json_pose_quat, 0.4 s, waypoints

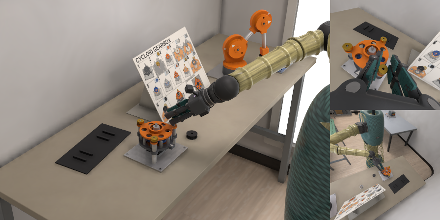R 718 -155 995, 74 31 -60, 39 -92 1, 24. Base. Camera -121 1034 1888, 51 -69 -51, -80 -60 1
{"arm": {"position": [0.718, -0.155, 0.995], "rotation": [0.085, -0.878, -0.179, -0.436], "gripper": 0.024}, "base": [0.000, 0.000, 0.000]}

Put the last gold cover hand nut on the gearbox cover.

{"arm": {"position": [0.718, -0.154, 0.992], "rotation": [0.085, -0.878, -0.177, -0.437], "gripper": 0.000}, "base": [0.000, 0.000, -0.001]}
